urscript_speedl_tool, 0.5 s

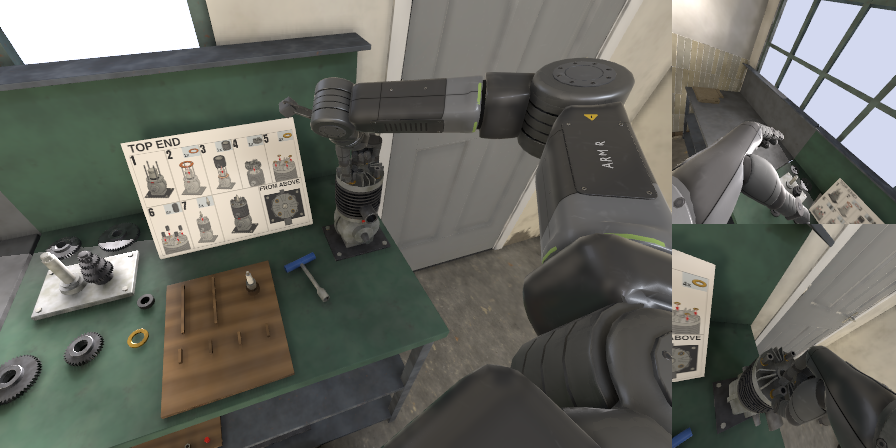R 35 416 572, 1 100 2, 45 -3 89, 9, tips 15 30 124, 15 64 126, 6 44 69, -10 41 63, -21 40 56. L -453 40 -34, 7 43 90, 100 3 -9, 96, tips 15 12 123, 21 -106 124, 4 -106 125, -13 -107 122, -28 -104 102. Base. Head -34 45. Camera 1472, 0 71 70, 100 0 0

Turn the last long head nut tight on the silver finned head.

speedl(in_tool([-0.038, 0.020, -0.005, -0.14, -0.01, -0.01]), a=5) # right
rq_move(233) # right
set_thumb([0.000, 0.000, 0.000]) # right
set_index([0.001, -0.002, -0.002]) # right
set_middle([0.000, -0.001, 0.007]) # right
set_ring([0.000, 0.000, 0.002]) # right
set_little([0.000, -0.002, 0.005]) # right
speedl(in_tool([0.000, -0.001, 0.001, 0.00, 0.00, 0.00]), a=5) # left
rq_move(0) # left
set_thumb([0.000, 0.000, 0.000]) # left
set_index([0.000, 0.000, 0.000]) # left
set_middle([0.000, 0.000, 0.000]) # left
set_ring([0.000, 0.000, 0.000]) # left
set_little([0.000, 0.000, 0.000]) # left
set_base([0.000, 0.000, 0.000])
set_head([0.00, 0.00])
